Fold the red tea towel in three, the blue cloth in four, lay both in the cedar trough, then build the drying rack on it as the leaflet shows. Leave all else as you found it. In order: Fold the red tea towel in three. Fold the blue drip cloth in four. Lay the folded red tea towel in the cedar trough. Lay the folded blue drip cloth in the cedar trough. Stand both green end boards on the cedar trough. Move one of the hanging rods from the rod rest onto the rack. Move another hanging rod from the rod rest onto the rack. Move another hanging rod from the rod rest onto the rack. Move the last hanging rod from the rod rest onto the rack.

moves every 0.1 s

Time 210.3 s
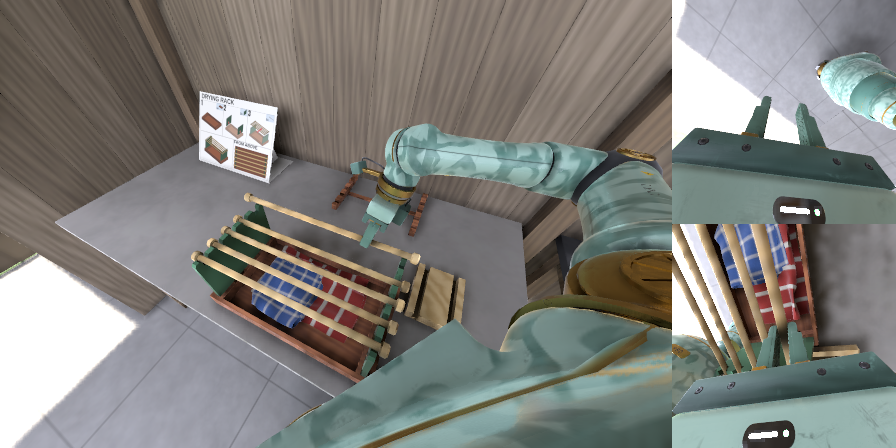C548 R513599326471595487543524587013e599550318 L353591233500600500600500506036e375539165 E472548

R498498497
hold
R500499500
R500507499
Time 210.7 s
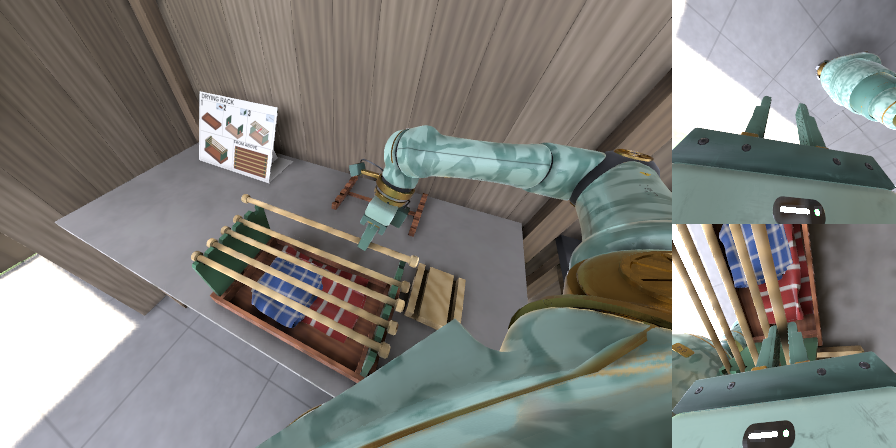C548 R512599325471595487542525587013e599551318 L353591233500600500600500506036e374539165 E472548

R501517499500499501500
R501520499
R501516500
R500509500
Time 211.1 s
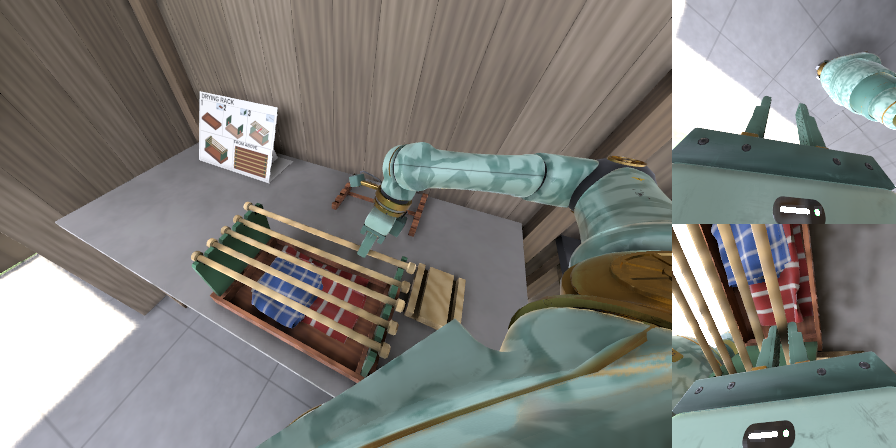C548 R513606325470594486541526587013e599553317 L353591233500600500600500506036e374539165 E472548

hold
hold
R500499499
R500499499500500500521
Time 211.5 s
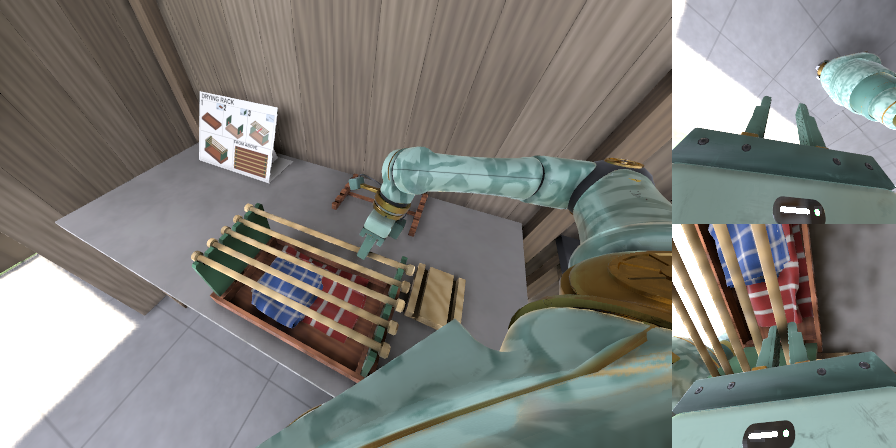C548 R513607325470594486541526587014e599554317 L353591233500600500600500506036e375539165 E472548

hold
hold
hold
R501497500
